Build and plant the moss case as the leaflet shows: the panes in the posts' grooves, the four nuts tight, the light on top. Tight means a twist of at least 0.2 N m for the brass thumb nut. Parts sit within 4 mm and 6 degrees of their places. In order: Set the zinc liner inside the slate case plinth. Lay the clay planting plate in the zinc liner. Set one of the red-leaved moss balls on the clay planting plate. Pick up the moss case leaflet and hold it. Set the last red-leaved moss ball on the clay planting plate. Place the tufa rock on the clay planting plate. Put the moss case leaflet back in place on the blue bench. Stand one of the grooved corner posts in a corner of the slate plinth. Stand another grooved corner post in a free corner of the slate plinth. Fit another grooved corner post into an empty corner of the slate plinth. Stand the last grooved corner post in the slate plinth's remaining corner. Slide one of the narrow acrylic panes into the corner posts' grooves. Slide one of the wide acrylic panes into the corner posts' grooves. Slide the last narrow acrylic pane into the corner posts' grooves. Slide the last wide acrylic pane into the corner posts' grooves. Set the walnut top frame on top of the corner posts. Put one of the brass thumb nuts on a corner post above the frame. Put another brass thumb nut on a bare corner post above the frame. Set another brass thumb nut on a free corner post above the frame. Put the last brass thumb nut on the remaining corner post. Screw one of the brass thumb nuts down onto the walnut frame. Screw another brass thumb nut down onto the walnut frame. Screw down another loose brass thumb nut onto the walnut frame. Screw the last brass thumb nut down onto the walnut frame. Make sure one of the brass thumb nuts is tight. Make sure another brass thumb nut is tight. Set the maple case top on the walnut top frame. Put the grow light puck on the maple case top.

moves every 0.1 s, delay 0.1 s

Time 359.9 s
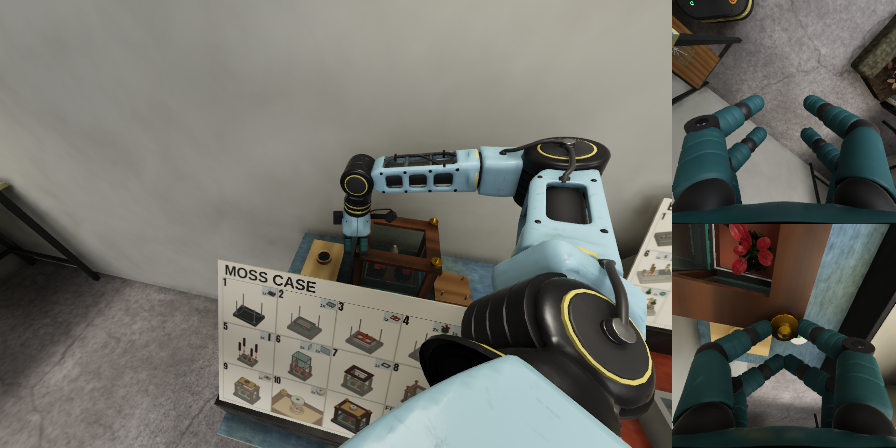C544 R511625355500600500489500401019t518483629i519518630m481505625r481494625e580551327 L361601244500600500416500446035t519526631i519474631m481474631r481526631e387545171 E461544

R507498510500577500500
R509498508500577500500m500483489
R511499506500577500500
R512499504500577500500
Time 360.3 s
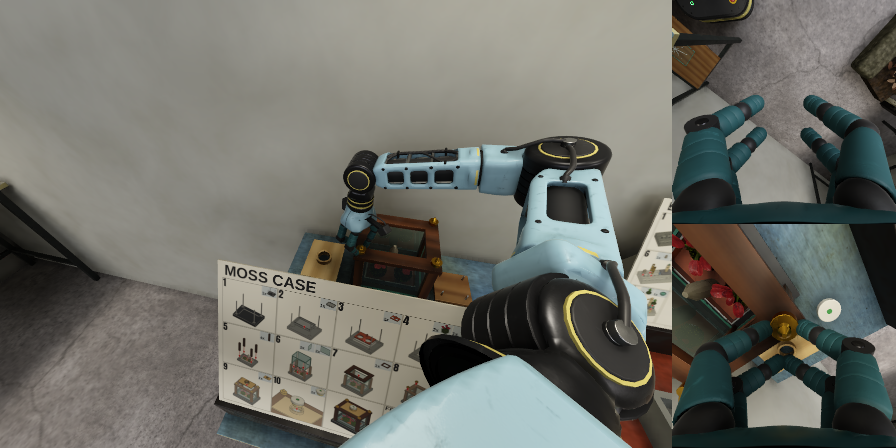C544 R513624359500600499417499444019t518483629i519518630m481505625r481494625e580551326 L361601244500600500416500446035t519526631i519474631m481474631r481526631e387545171 E461544

R513499502500577500500
R513498499500577500500e509502493
R512498496500577500500e509501492
R511499494500577500500e509501493
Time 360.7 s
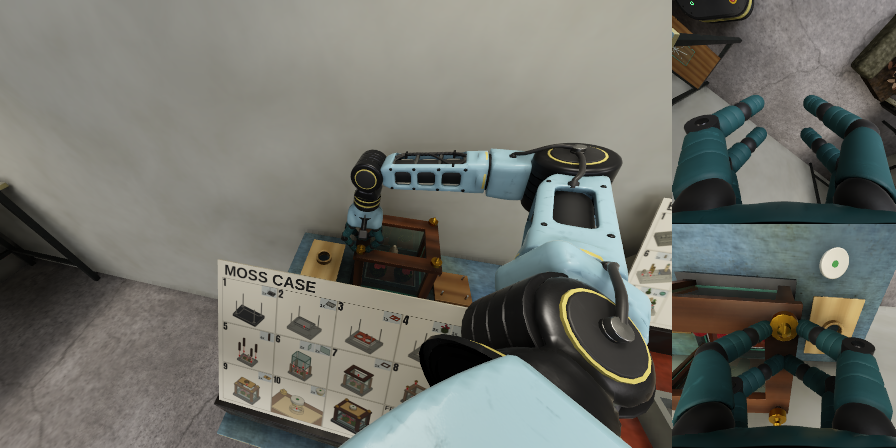C544 R517625359500600500403500526019t518483629i519518630m481505625r481494625e583553325 L361601244500600500416500446035t519526631i519474631m481474631r481526631e386545171 E461544

R510499492500577500500e509502493
R508499490500577500500
R506499488500577500500
R503499487500577501500
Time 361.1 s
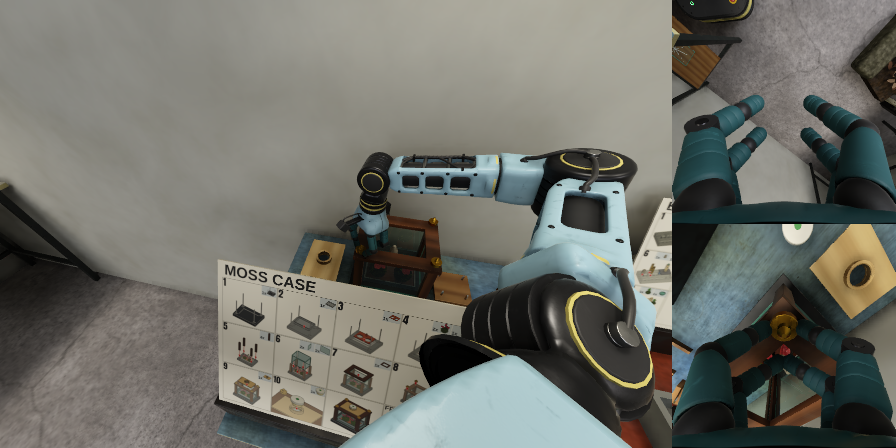C544 R520625357500600500457500590019t518483629i519518630m481505625r481494625e586553322 L361601244500600500416500446035t519526631i519474631m481474631r481526631e386545172 E461544

R500498487500577501500
R498498488500577501500
R495498488499577501500
R493499490499577501500
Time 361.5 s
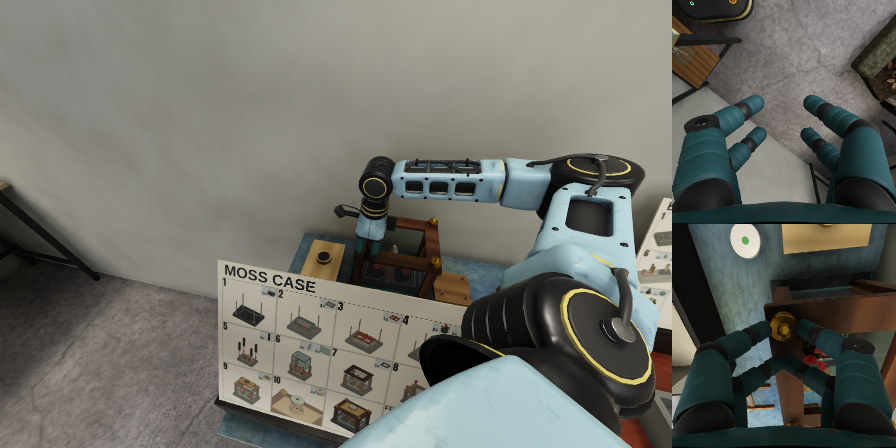C544 R520625353500600500540500592019t518483629i519518630m481505625r481494625e588554321 L361601244500600500416500446035t519526631i519474631m481474631r481526631e386545171 E461544

R491499491500577501500
R490498494500577501500e492495506 Le500500502
R489498496500573500500
R492498498500553500500
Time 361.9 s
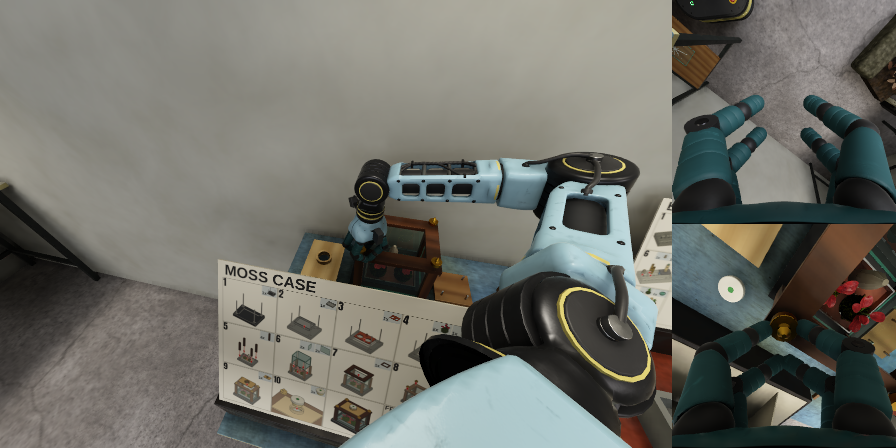C544 R517625350500600500596500529019t518483629i519518630m481505625r481494625e587554322 L361601244500600500416500446035t519526631i519474631m481474631r481526631e387545172 E461544

R496498499500530500500
hold
hold
hold
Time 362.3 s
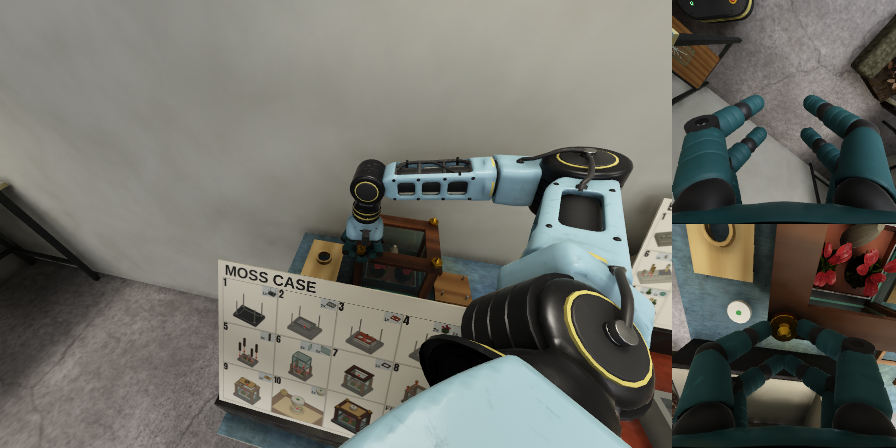C544 R516625350500600500600500493019t518483629i519518630m481505625r481494625e586553323 L361601244500600500416500446035t519526631i519474631m481474631r481526631e387545171 E461544

hold
R502499499501494501500t500511496i500482492m500491495r500509495
R503499499501485500500t500499500i500499500m500499500r500499500
R506498500501465500500t500498500i500502500m500502500r500498500
R510499501500445500500
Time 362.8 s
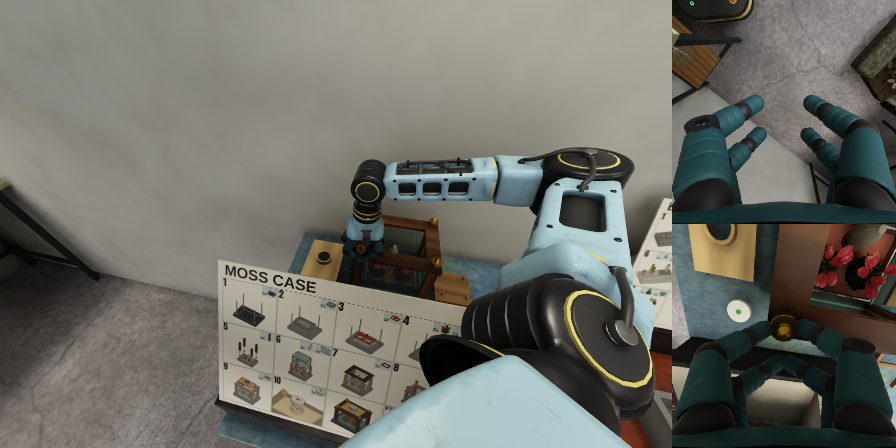C544 R516625350500600500600500499021t518482630i519519630m481505625r481493626e586553322 L361601244500600500416500446035t519526631i519474631m481474631r481526631e387545171 E461544

R511499504500431500500
R512500506500424500500
R510500508500422500500
R508500510501421499500
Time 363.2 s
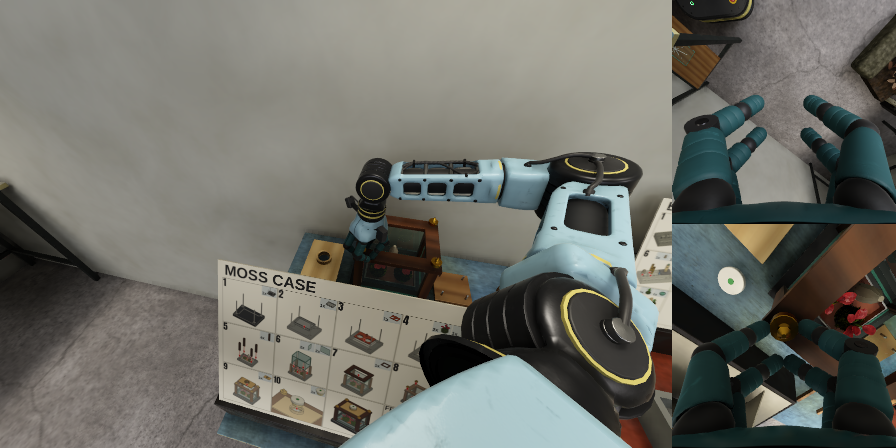C544 R519624351499600500579500562024t518480630i519520630m481507625r481492626e588554321 L361601244500600500416500446035t519526631i519474631m481474631r481526631e387545171 E461544

R505500511501420499500
R503499512501420500500i500499500
R500499512500420500500e493495506 Le500500502
R497499512500421500500e491494507
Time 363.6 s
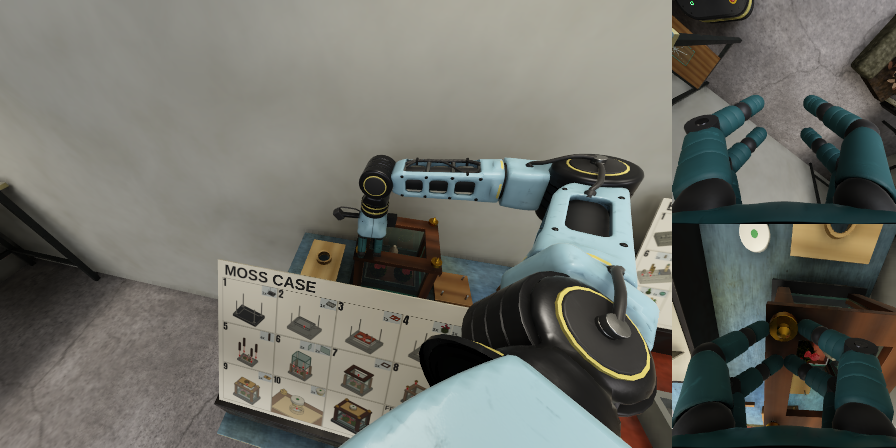C544 R520625355500600500502500600024t518480630i519520630m481507625r481492626e588555321 L361601244500600500416500446035t519526631i519474631m481474631r481526631e387545171 E461544

R494499511501421500500e489493508
R492500509501421500500
R490500506501421500500
R488499504501420499500
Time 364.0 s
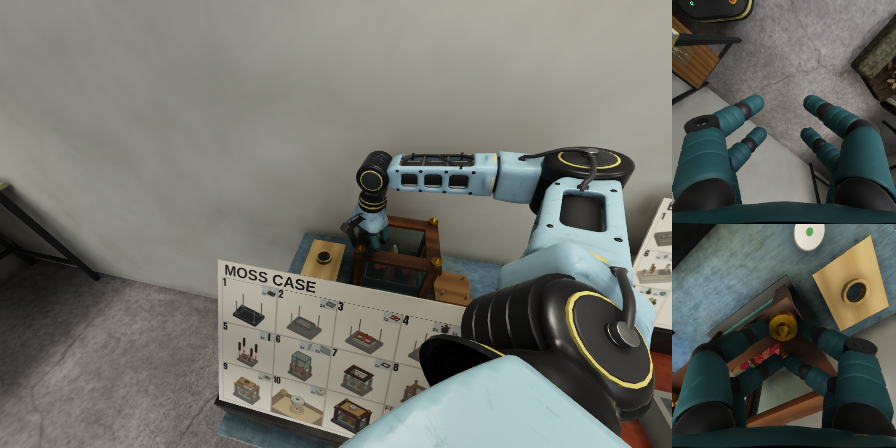C544 R519624359499600500424500565024t518480630i519520630m481507625r481492626e585553323 L361601244500600500416500446035t519526631i519474631m481474631r481526631e386545171 E461544

R488499501501420499500t500502500
R488499498500420499500t500501500e487494508
R489500495500421500500
R489499493500421500500
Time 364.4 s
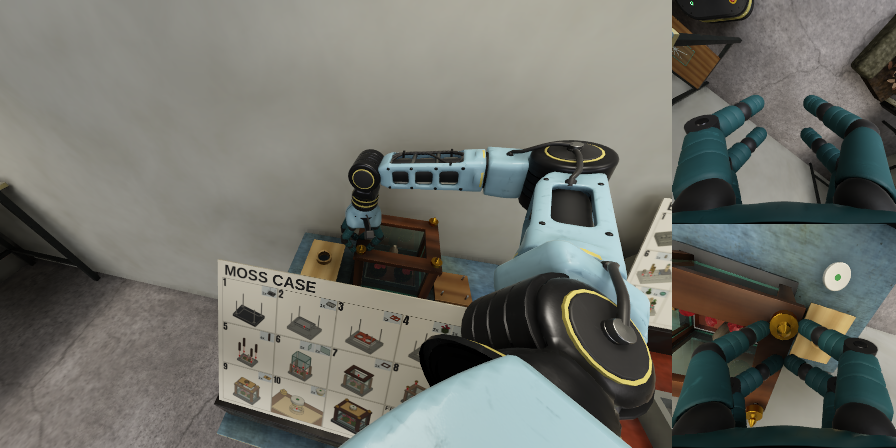C544 R515624360500600500402500481024t518480630i519520630m481507625r481492626e582552325 L361601244500600500416500446035t519526631i519474631m481474631r481526631e386545171 E461544

R491499490500421500500
R493499488501421500500
R496499487501421500500e499498500
R499500486500421500500
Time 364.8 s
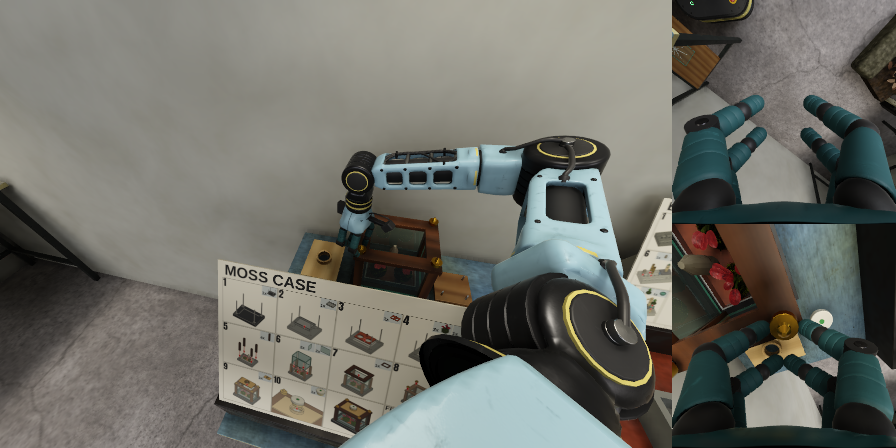C544 R511624357500600500453500412025t518480630i519521631m481507625r481492626e580551327 L361601244500600500416500446035t519526631i519474631m481474631r481526631e387545171 E461544

R502500486500420500500
R504500487500420500500
R507500488500420500500
R509499491501425500500
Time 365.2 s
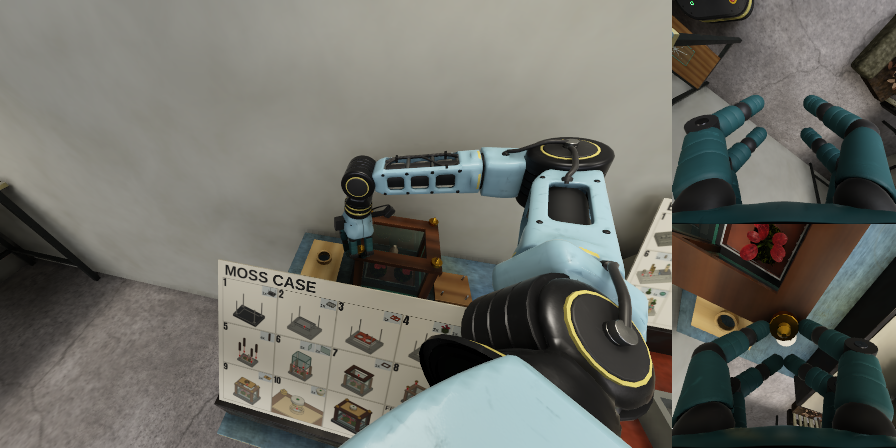C544 R511625353500600500539500408025t518480630i519521631m481507625r481492626e581551326 L361601244500600500416500446035t519526631i519474631m481474631r481526631e387545171 E461544

R508499494501446500500i500498499
R505499497500469500500
hold
R501500499
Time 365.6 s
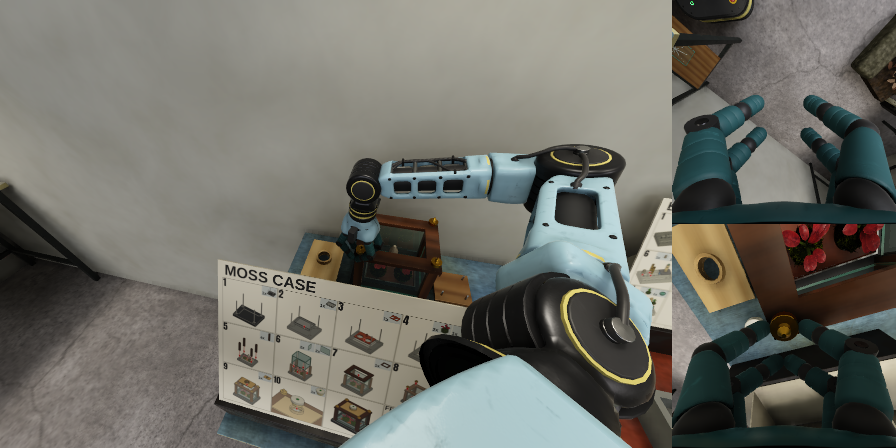C544 R513624351499600500588501452025t518480630i519521630m481507625r481492626e584553324 L361601244500600500416500446035t519526631i519474631m481474631r481526631e386545171 E461544

Rt500501499
Rt500502499
R500500499500502500500t501497502i500501501m500506506r500494506
R500499499500503500500i500502501
R499499499500506500500m500507504r500494504
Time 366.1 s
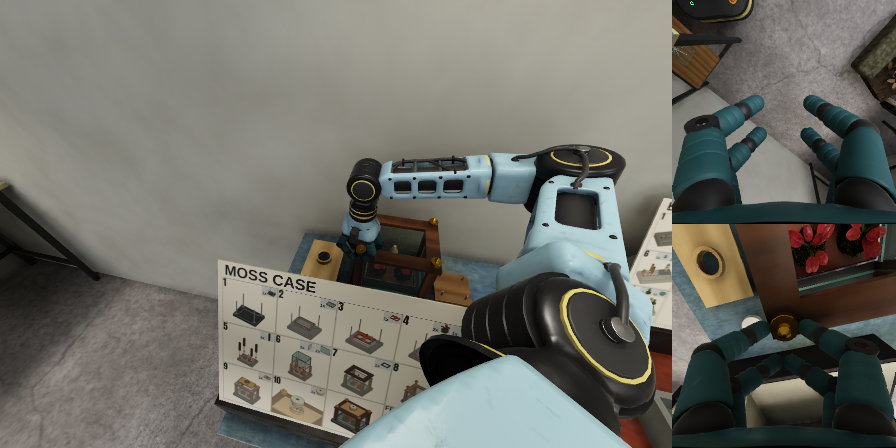C544 R514625351500600500589500455025t518480630i519521630m481508626r481491627e584553324 L361601244500600500416500446035t519526631i519474631m481474631r481526631e386545171 E461544

R499500500500510500500t500510497i500484495m500491496r500510496
R498500500500517500500t500521492i500469487m500475487r500526486
R497500502500525500500t500526487i500462478m500467478r500533478e495496503
R496499504500538500500t500523489m500474483r500526482
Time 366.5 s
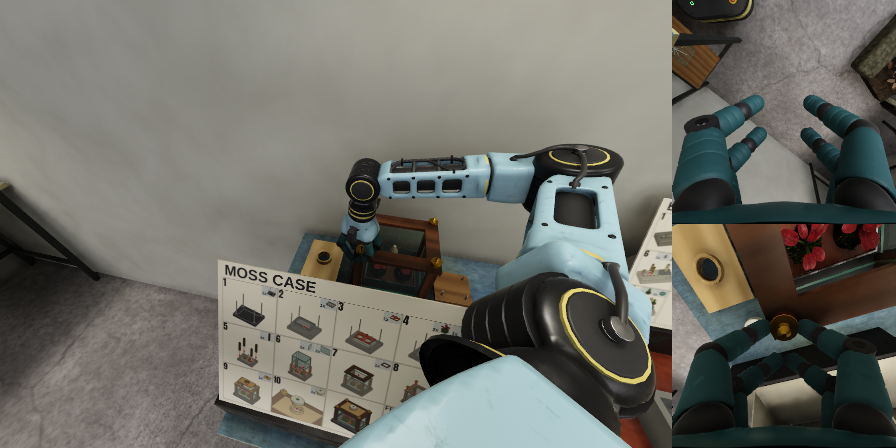C544 R513625351500600500584500446021t519481630i519519630m481506627r481494627e583553324 L361601244500600500416500446035t519526631i519474631m481474631r481526631e386545171 E461544

R495499507500553500500t500524489i500463478m500474482r500526482
R495499509501566500500
R496499510501573500500e491496505
R499499511500575500500e493494504
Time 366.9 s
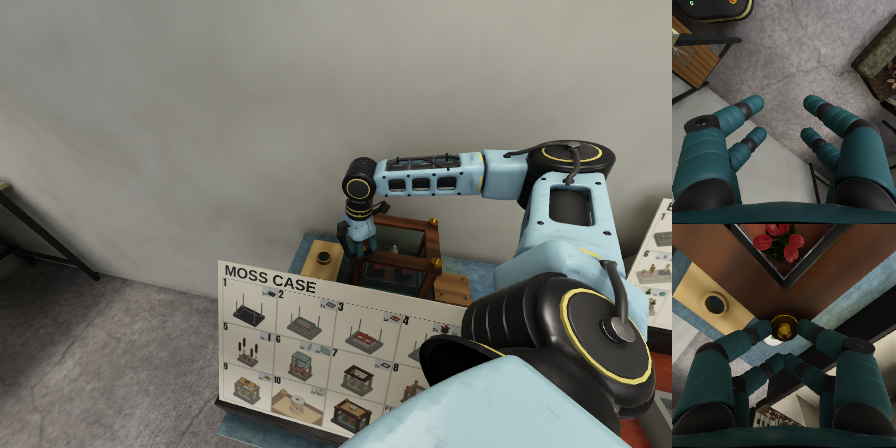C544 R511625353500600500546500411019t519483629i519518630m481505627r481495627e581552326 L361601244500600500416500446035t519526631i519474631m481474631r481526631e387545171 E461544

R501499512500576501500
R504499511500576501500
R506499511500576500500
R508499509500576500500
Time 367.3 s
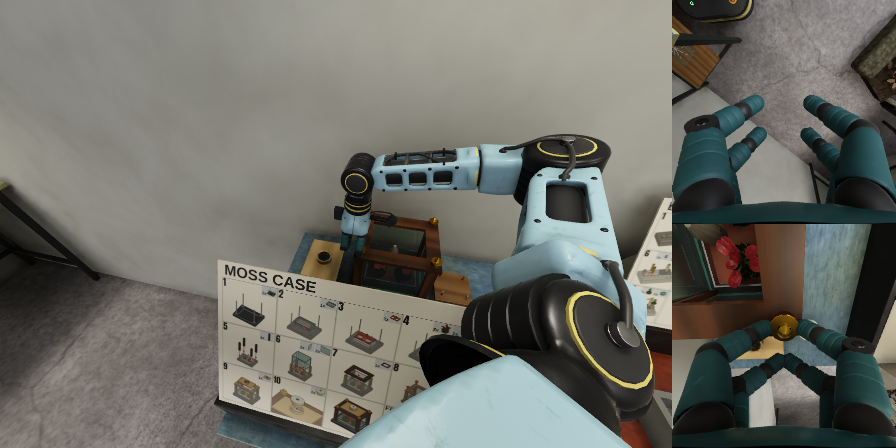C544 R511624356500600500464499407019t519483630i519518630m481505627r481495627e580550327 L361601244500600500416500446035t519526631i519474631m481474631r481526631e387545171 E461544

R510499507500576500500
R512499505500577500500e505501496
R513499502500577500500e507500495
R513499500500577500500
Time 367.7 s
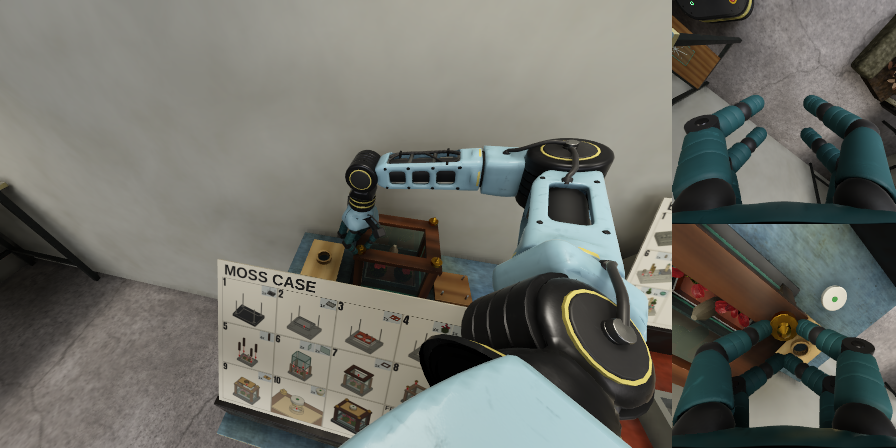C544 R514625359499600500406499465019t519483630i519518630m481505627r481495627e581551326 L361601244500600500416500446035t519526631i519474631m481474631r481526631e386545171 E461544

R513499497500576500500
R512499495500576500500
R511499492500576500500
R509499490499576500500
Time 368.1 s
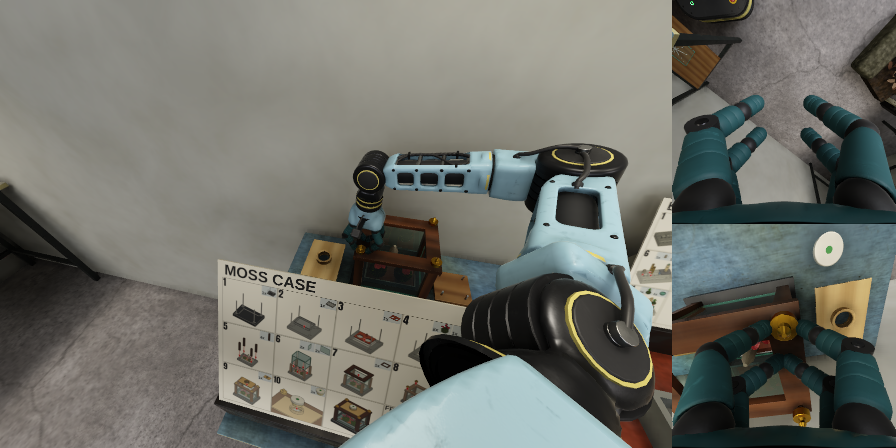C544 R518625359500600500412500548019t519483630i519518630m481505627r481495627e584552324 L361601244500600500416500446035t519526631i519474631m481474631r481526631e386545171 E461544

R507499489500577501500
R504499488500577501500
R502499487500577501500
R499499487499576501500
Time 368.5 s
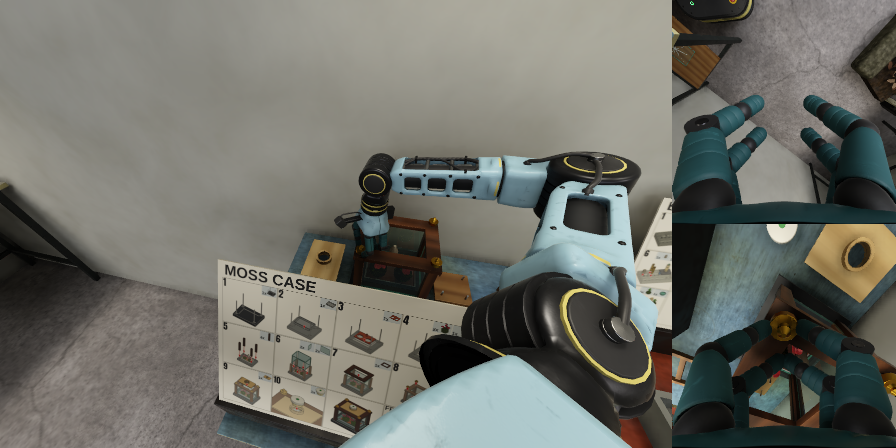C544 R520625356500600500479499598019t519482630i519517630m481505627r481495627e587554321 L361601244500600500416500446035t519526631i519474631m481474631r481526631e386545171 E461544

R496499488499576501500
R494499489499576500500
R492499490500577500500e495495505 Le501500501
R490499493500577500500
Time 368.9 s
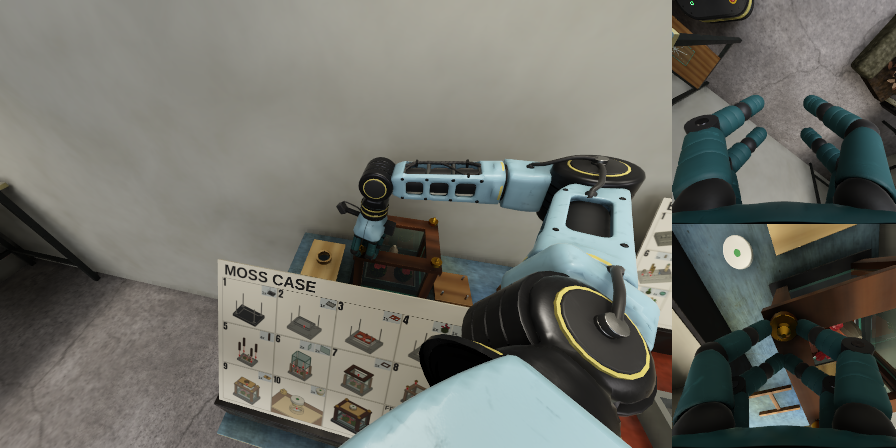C544 R520625352500600500560500580019t519482630i519517630m481505627r481495627e588555321 L361601244500600500416500446035t519526631i519474631m481474631r481526631e386545171 E461544

R489499495500577501500
R490499497500564501500
R494499499500541501500
hold
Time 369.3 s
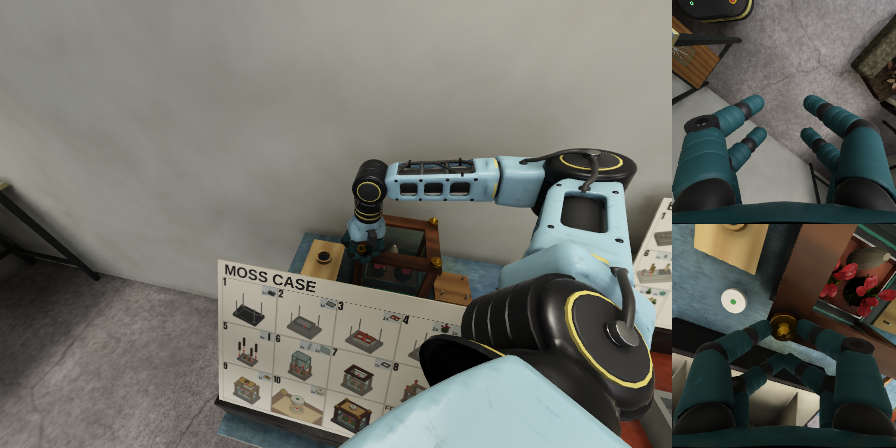C544 R516625350500600500600500509019t518482630i519518630m481505627r481495627e586553322 L361601244500600500416500446035t519526631i519474631m481474631r481526631e386545171 E461544

hold
hold
hold
R501499499500494500500t500518493i500471485m500480488r500520487
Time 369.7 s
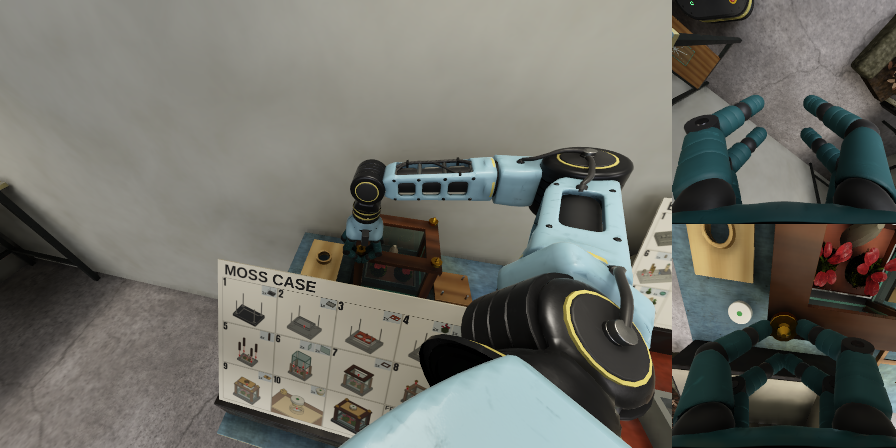C544 R515625350500600500600500492019t518482630i519518630m481505627r481495627e585553323 L361601244500600500416500446035t519526631i519474631m481474631r481526631e386545171 E461544

R503499499500485500500t500506498i500489496m500493496r500507496
R506499500500465500500t500499500i500501500m500501500r500499500
R510499501500445500500t500497500i500503500m500503500r500497500
R511499504501430500500m500503500
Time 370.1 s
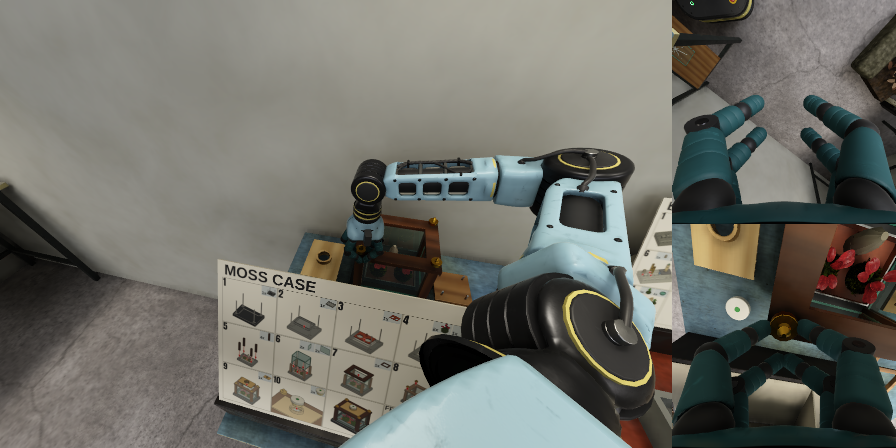C544 R516625350500600500600500507022t518481630i519519631m481506627r481494628e586553322 L361601244500600500416500446035t519526631i519474631m481474631r481526631e386545171 E461544

R512500506501424500500
R510500508501421500500t500499500r500499500
R508500510500421499500t500501500m500509502r500491502
R505499511500421499500t500500501m500511503r500489503
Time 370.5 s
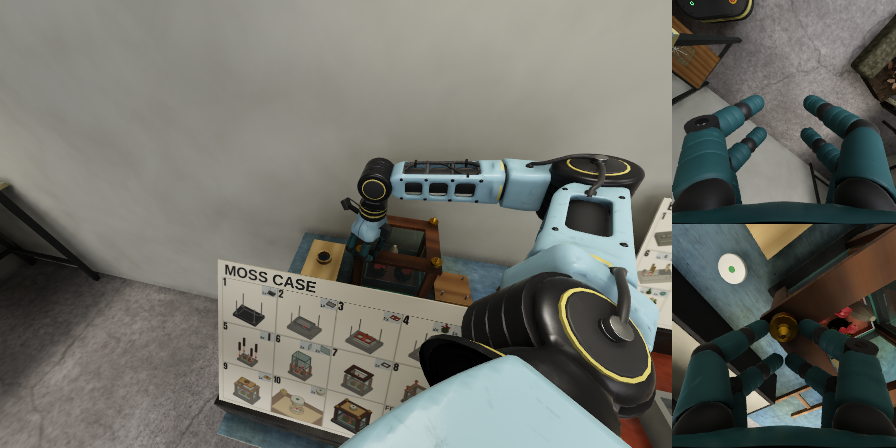C544 R519625352499600500564500577026t518479630i519521630m481509627r481491627e588554320 L361601244500600500416500446035t519526631i519474631m481474631r481526631e386545171 E461544

R503499512500421499500e495496504
R500500512501420500500e493494506 Le501497501
R497500512501420500500m500503501r500497501
R494499510501420500500
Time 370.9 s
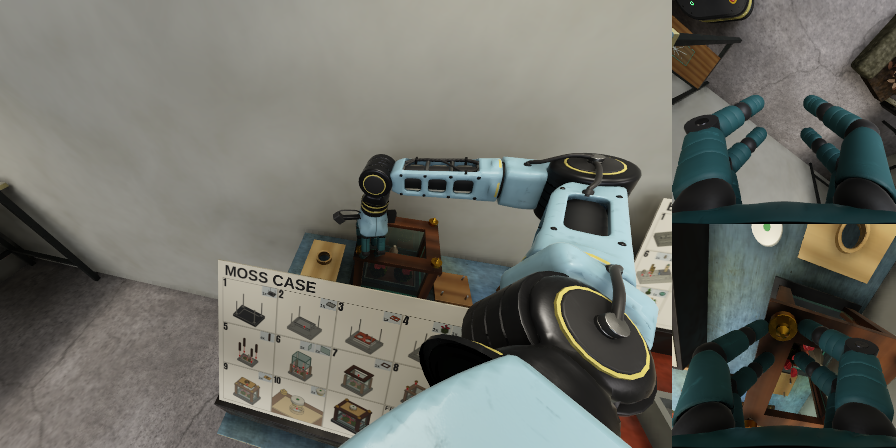C544 R520625356500600500481500598026t518479631i519521630m481519630r481482630e587554321 L361601244500600500416500446035t519526631i519474631m481474631r481526631e387545171 E461544

R492499508500421500500
R490499506500421500500m500501500r500499500
R488499504500420500500i500501500m500502500r500498500
R488499501501420500500e487494508
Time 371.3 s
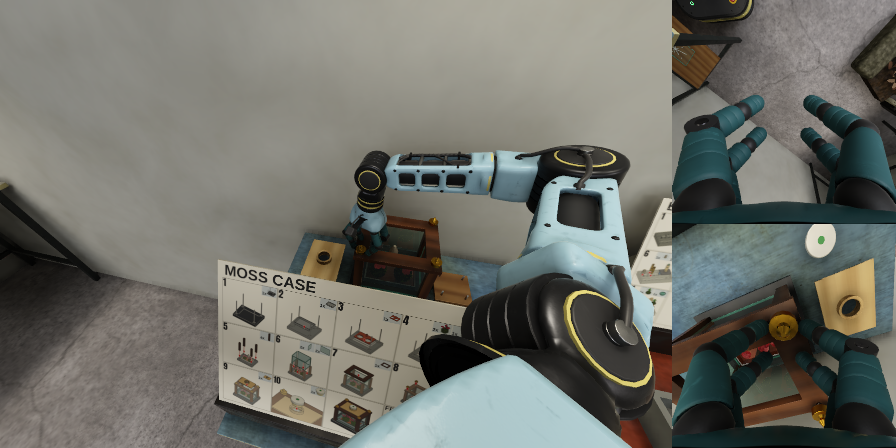C544 R518625359500600500411500547026t518479631i519521630m481520631r481480631e584553324 L361601244500600500416500446035t519526631i519474631m481474631r481526631e387544171 E461544

R488500498501420500500t500499500
R489499495501421500500
R490500493501421500500
R491499491501421500500
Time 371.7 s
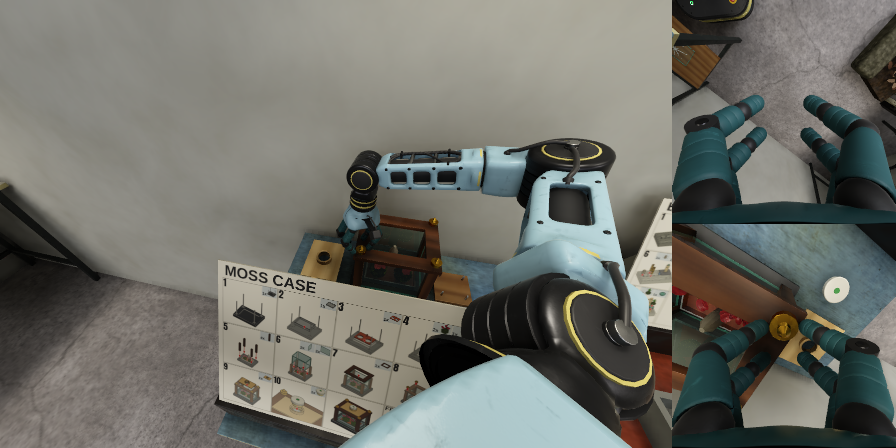C544 R514625359500600500408500460028t518478631i519522631m481522631r481478631e581551326 L361601244500600500416500446035t519526631i519474631m481474631r481526631e387545171 E461544

R493500489501420499500e496497502
R496499487500420499500
R498499486500421500500
R502499486500421500500
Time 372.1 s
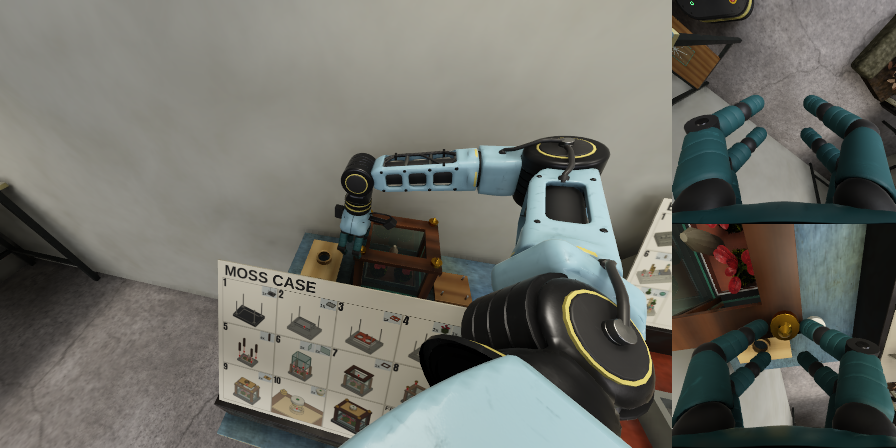C544 R511625356500600500474500404028t518478631i519522631m481522631r481478631e580551327 L361601244500600500416500446035t519526631i519474631m481474631r481526631e387545171 E461544

R504500487500421500500
R507500488500420500500
R509500490500425500500
R508499494501445500500
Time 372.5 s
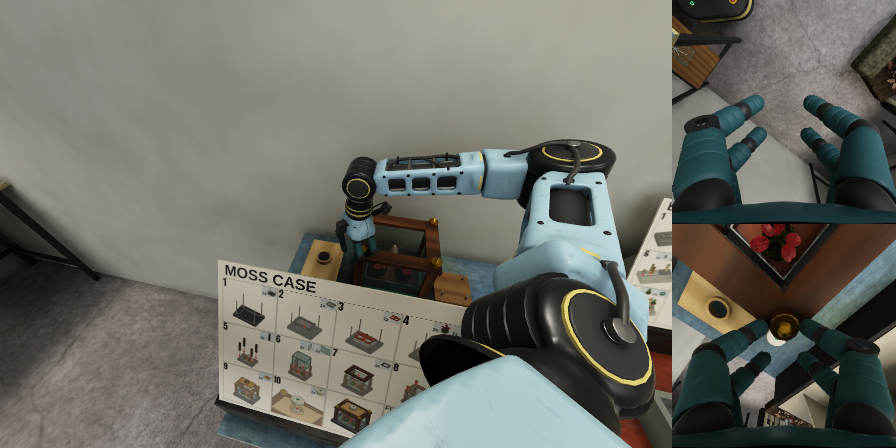C544 R512625352500600500558500419028t518478631i519522631m481522631r481478631e582552325 L361601244500600500416500446035t519526631i519474631m481474631r481526631e387545171 E461544

hold
R502500498500488500500
R501500499
hold
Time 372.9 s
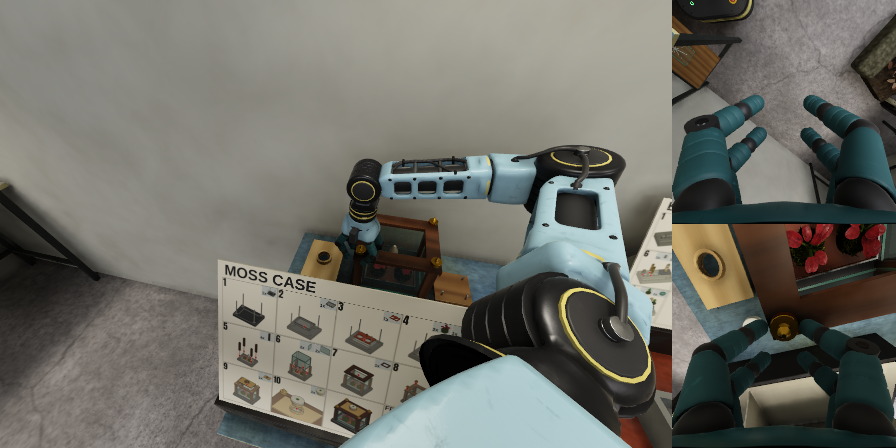C544 R514625351500600500589500455028t518478631i519522631m481522631r481478631e584553324 L361601244500600500416500446035t519526631i519474631m481474631r481526631e387544171 E461544

hold
hold
R500499499500502500500t500505500i500491500m500496500r500504500e497496501
R500499499500504500500
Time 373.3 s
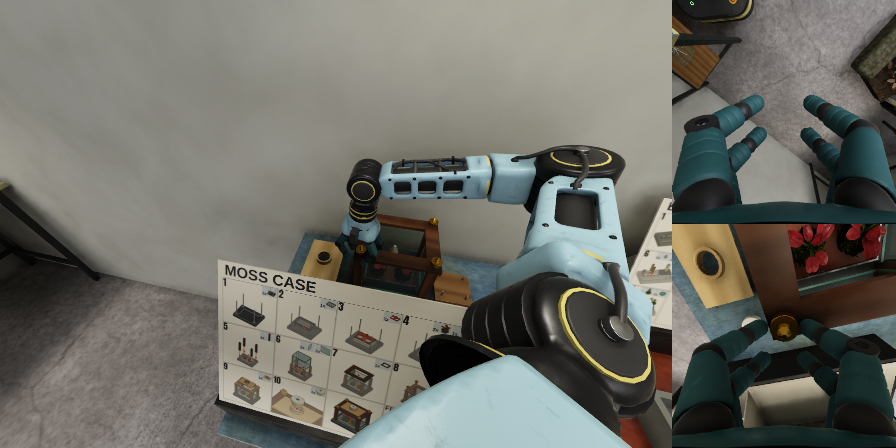C544 R514625351500600500589500455028t518478631i519522631m481522631r481478631e584553324 L361601244500600500416500446035t519526631i519474631m481474631r481526631e387545171 E461544

R499499499500508500500t500505500i500501500m500496500r500504500
R498500500500513500500t500500499m500496501r500504501
R497500501500521500500t500500499m500496500r500504500
R497500502500531500500m500496500r500504500
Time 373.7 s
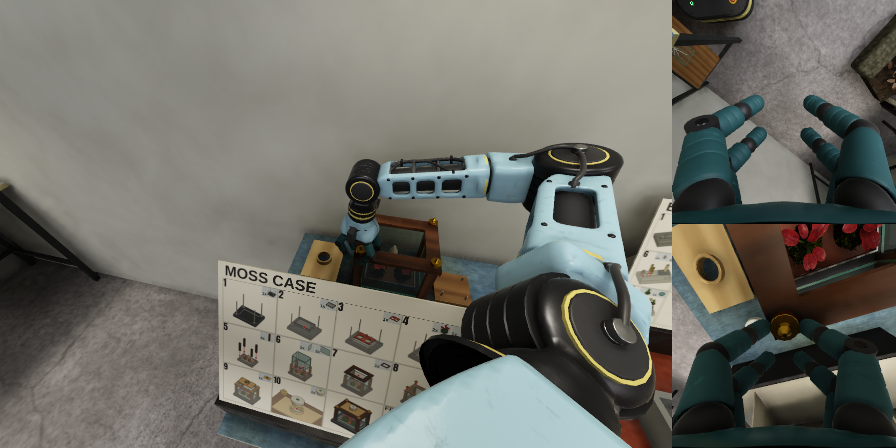C544 R513625351500600500584500446025t518480631i519522631m481517631r481483631e583552324 L361601244500600500416500446035t519526631i519474631m481474631r481526631e387545171 E461544

R496499505500546500500t500511497i500485496m500487495r500513495
R496499507500560500500t500520492i500471487m500475486r500525486
R496500510500569500500t500526487i500463479m500468478r500532478e491495505
R498500511500574500500m500476483r500524483e492495505
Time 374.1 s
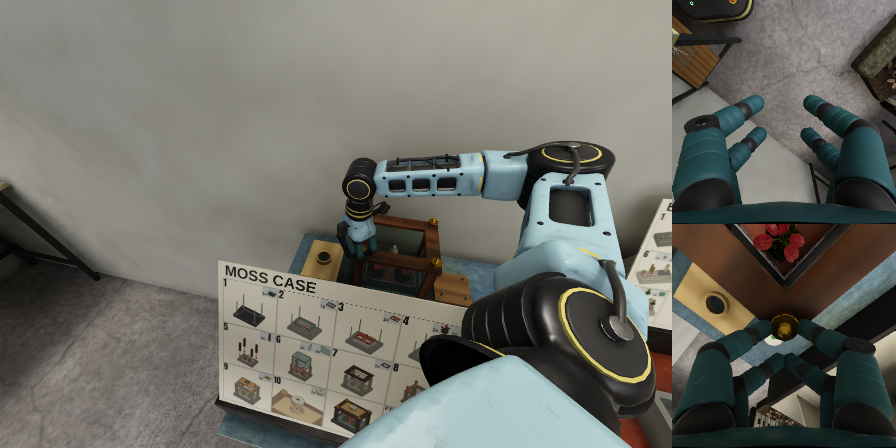C544 R511625353500600500546500411019t518483630i519518630m481505627r481495627e582552326 L361601244500600500416500446035t519526631i519474631m481474631r481526631e387545171 E461544

R500499512500576500500t500525488i500464479m500476484r500524484e494496504
R503499511500576500500e497499502
R505499511500576500500e498498501
R507499509501576500500
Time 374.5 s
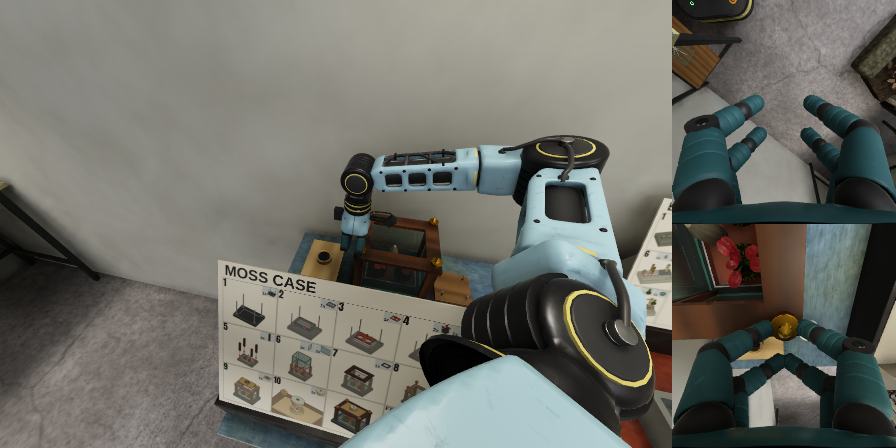C544 R511625356500600499465499406018t518484630i519518630m481505627r481495627e580551327 L361601244500600500416500446035t519526631i519474631m481474631r481526631e387545171 E461544

R509499508501577500500
R511499506500577500500
R512499503500576500500
R512499501500576500500
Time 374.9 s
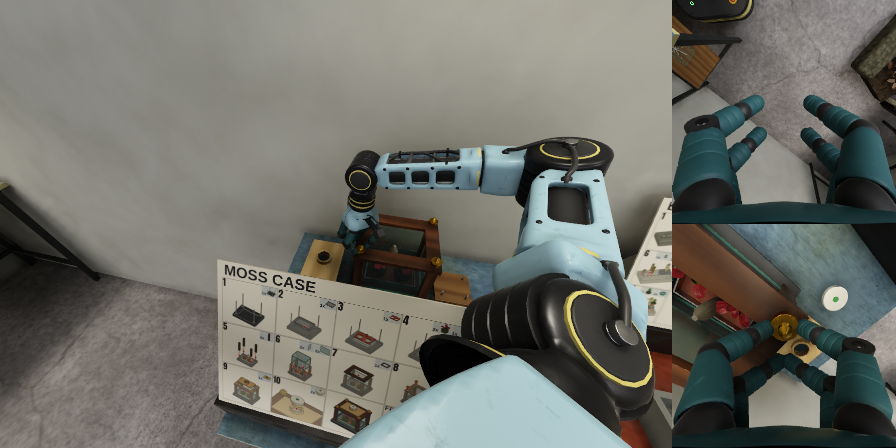C544 R514625359500600500406500466018t518484630i519518630m481505627r481495627e581551326 L361601244500600500416500446035t519526631i519474631m481474631r481526631e386544171 E461544

R512499498500576500500
R512499496500576500500
R511499493500577501500
R509499491500577501500
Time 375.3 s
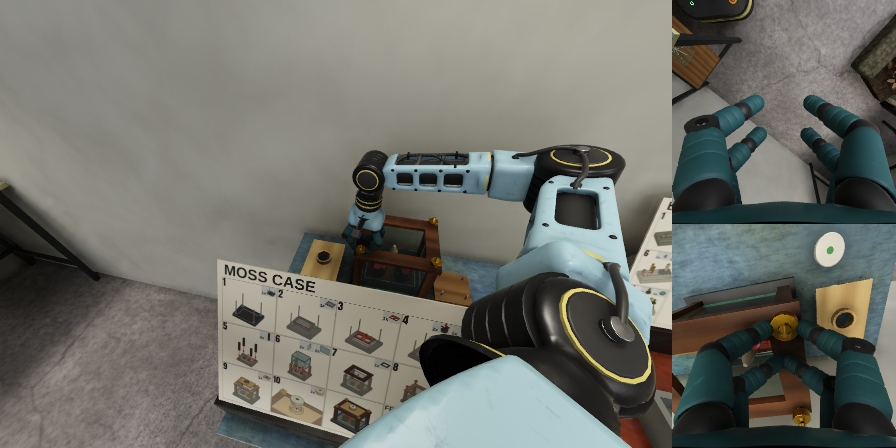C544 R518625359500600500412500548018t518484630i519518630m481505627r481495627e584553324 L361601244500600500416500446035t519526631i519474631m481474631r481526631e386544171 E461544

R507499490500577500500
R505499489500576500500
R503499488500576500500
R500499488500576501500e504499497
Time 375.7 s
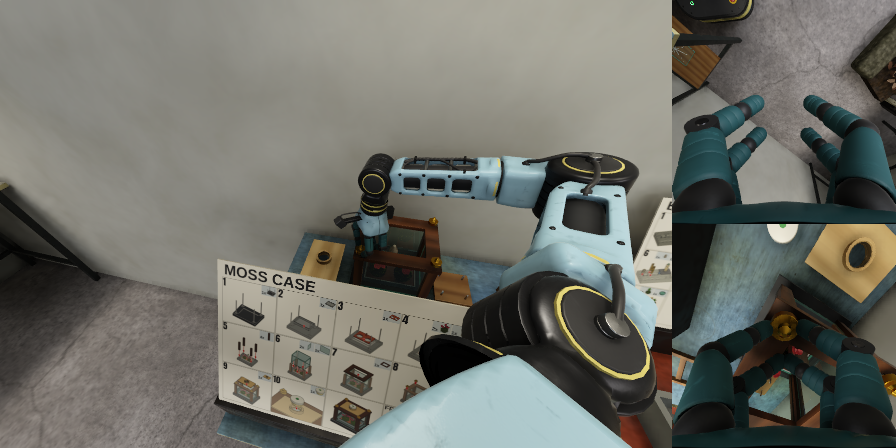C544 R520625356500600500479500598018t518484630i519518630m481505627r481495627e587554322 L361601244500600500416500446035t519526631i519474631m481474631r481526631e386544172 E461544

R498499488500577501500e501498499
R495499489500577501500e499498501
R493499490500577501500e497497503 Le501500501
R491499492500576501500
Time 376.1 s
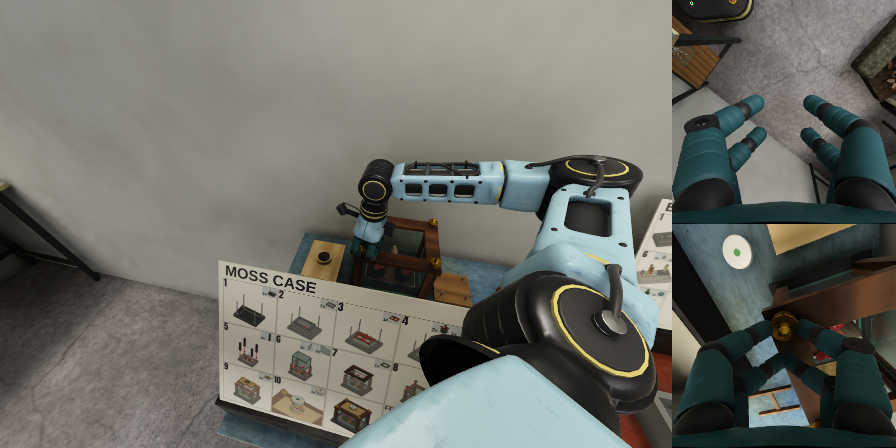C544 R519626352500600500560500580018t518483630i519518630m481505627r481495627e588555321 L361602244500600500416500446035t519526631i519474631m481474631r481526631e386545172 E461544

R490499494500576501500
R489499497499572501500
R492499498499553500500
R496499499500530500500
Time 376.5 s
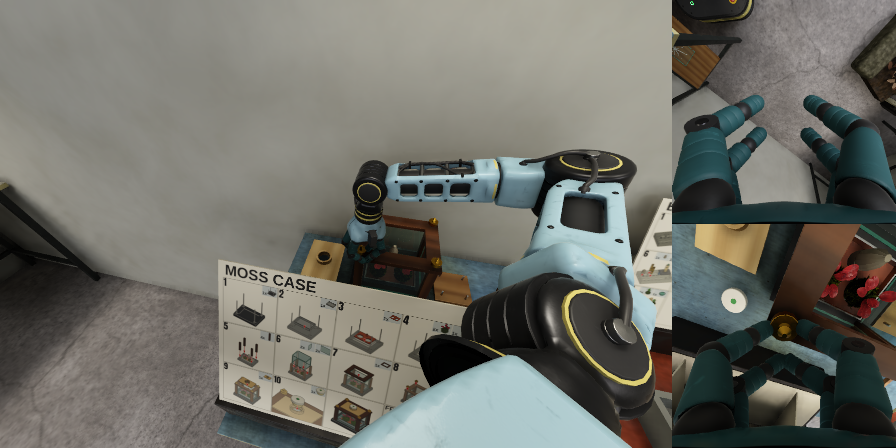C544 R516625350500600500599500510018t518484630i519518630m481505627r481495627e586554322 L361601244500600500416500446035t519526631i519474631m481474631r481526631e387544172 E461544

hold
hold
hold
R501499500
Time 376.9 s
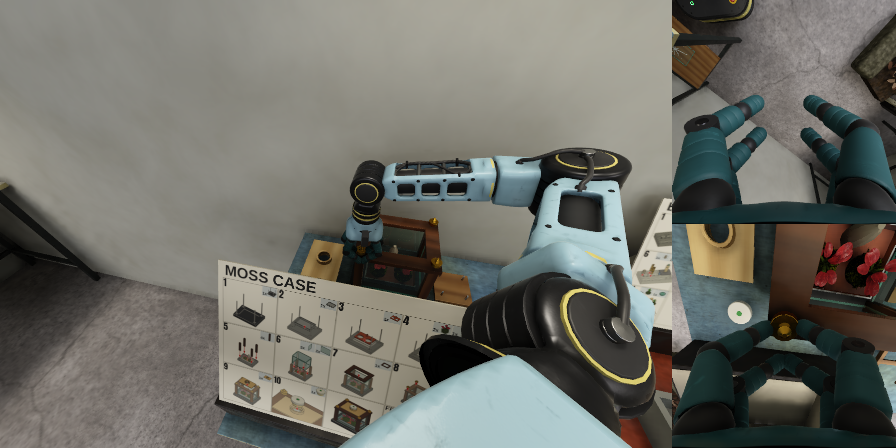C544 R515625350500600500600500493018t518483630i519518630m481505627r481495627e585553323 L361601244500600500416500446035t519526631i519474631m481474631r481526631e387544171 E461544

R502499500500497500500t500513495i499480492m500487493r500513493
R502499499500492500500t500501500i500501500m500499500r500499500
R505499499500476500500t500498500i500502500m500502500r500498500
R509500501500455500500t500496500i500503500m500504500r500497500
R511500503500436500500
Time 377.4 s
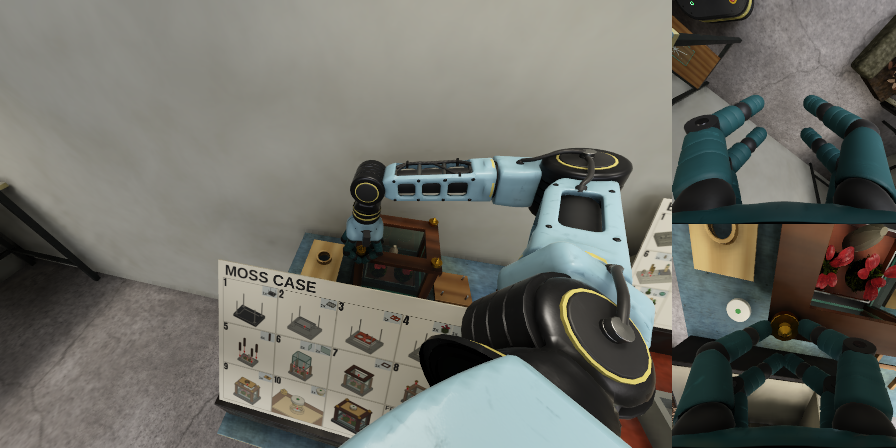C544 R516625350500600500600500502022t518482631i519520631m481506627r481493627e586553323 L361601244500600500416500446035t519526631i519474631m481474631r481526631e387544171 E461544

R512500505500426500500
R511499507500422500500
R509499509500421500500t500501500i500499500m500505501r500494501
R507500510501421500500m500509502r500491502
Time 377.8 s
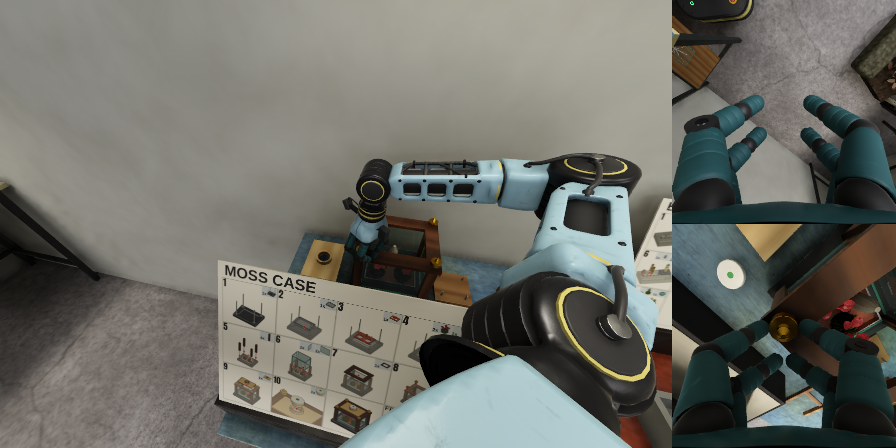C544 R519625352500600500571500570027t518479630i519522631m481509627r481491627e588554321 L361601244500600500416500446035t519526631i519474631m481474631r481526631e387544171 E461544

R504500511501421500500t500500501m500509503r500491503
R501500512501421500500t501500500r500494502e494495505 Le501500501
R498499512500420499500i500501500r500496501
R495499512501420500500m500503501r500497501
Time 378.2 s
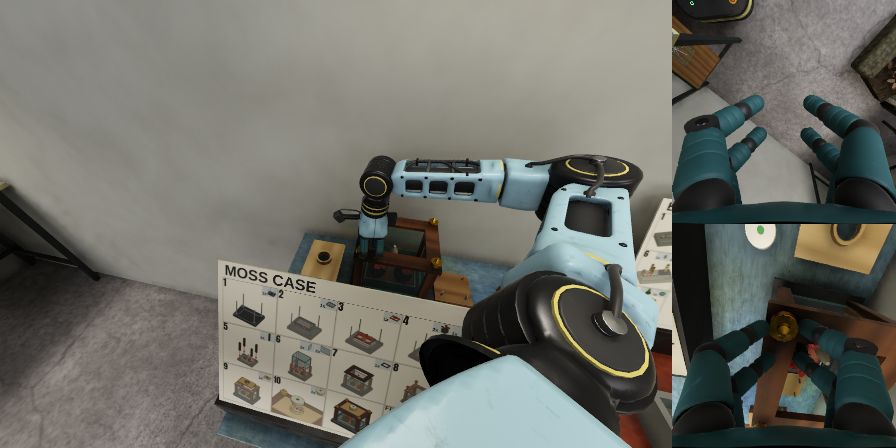C544 R520625355499600500491500600026t518479631i519521631m481518630r481482630e588555321 L361601244500600500416500446035t519526631i519474631m481474631r481526631e387544171 E461544

R493499510501420500500
R491499507501421500500
R489499505501421499500
R488499502500421499500r500499500e487495509
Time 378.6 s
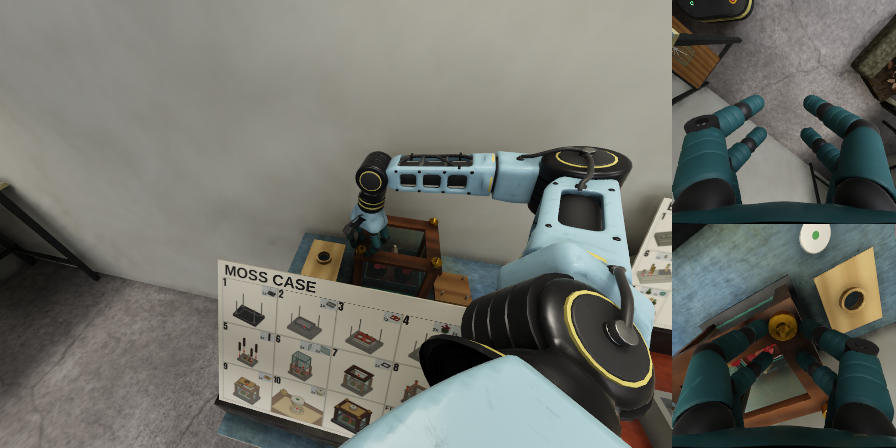C544 R518625359499600500417499555027t519479631i519522631m481520631r481480631e585553323 L361601244500600500416500446035t519526631i519474631m481474631r481526631e387544171 E461544

R488500500500420499500e486493509
R488499497500420500500m500501500
R489500494500420500500t500499500r500499500
R491499491500421500500
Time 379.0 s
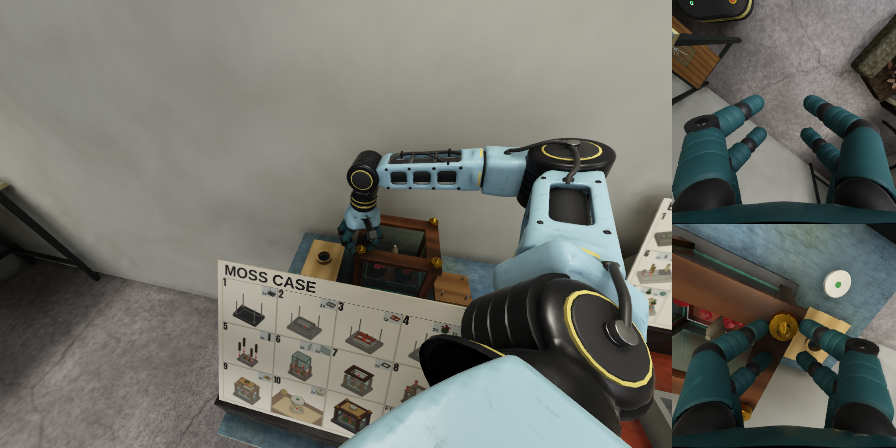C544 R514625359500600500405500470027t519479631i519522631m481521631r481479631e581551326 L361601244500600500416500446035t519526631i519474631m481474631r481526631e387544171 E461544

R492500489501421500500
R495499488501421500500e497497501
R497500487500421500500
R500499486500421500500
